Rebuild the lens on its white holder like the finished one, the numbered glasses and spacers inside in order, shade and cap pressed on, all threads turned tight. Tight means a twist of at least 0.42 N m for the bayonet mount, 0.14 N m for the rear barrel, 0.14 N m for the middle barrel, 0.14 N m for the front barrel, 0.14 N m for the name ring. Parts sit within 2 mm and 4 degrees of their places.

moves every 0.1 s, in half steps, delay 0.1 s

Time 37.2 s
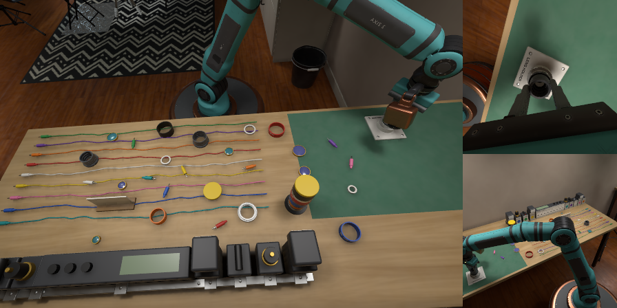C558 R633655374500600500556499417040

R496498502501652502500
R498498501500614500500
hold
hold
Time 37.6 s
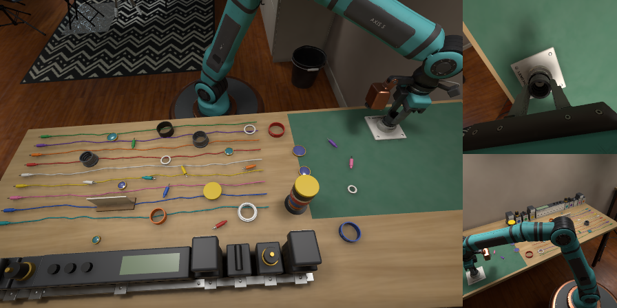C558 R633655374500600500480500402040

R498496501500510500500
hold
hold
hold
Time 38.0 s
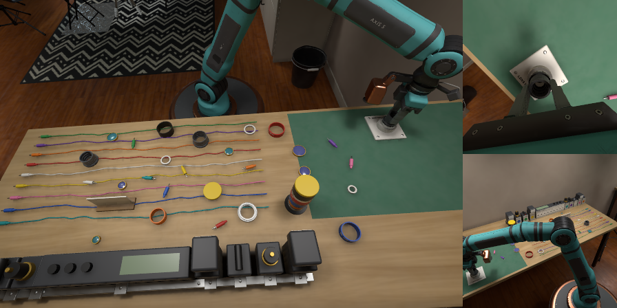C558 R633655374500600500468500405040

R498498501500452500510
R498498501500406500508
R498498501500366500500
R499496503500348500500
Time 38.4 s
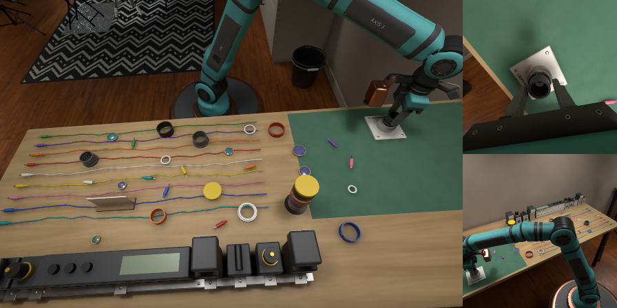C558 R633655374500600500493500400048

R499496503500342500500
R499496503500342500500
R498496501499342498500
R498496501499342498500
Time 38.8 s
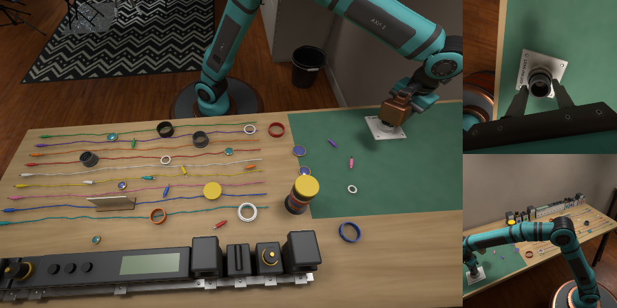C558 R633655374500600500560500420048

R498496501499340498500
R498496501500340500500
R499498503500340500500
R499498503500340500500
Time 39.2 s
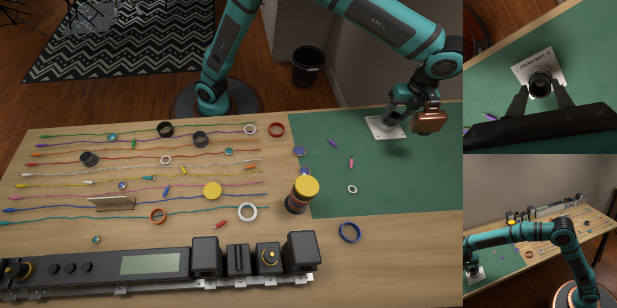C558 R633655374500600500600500491048

R499496503499340498500
R498496501499340498500
R498496501501342497500
R498496501500342500500
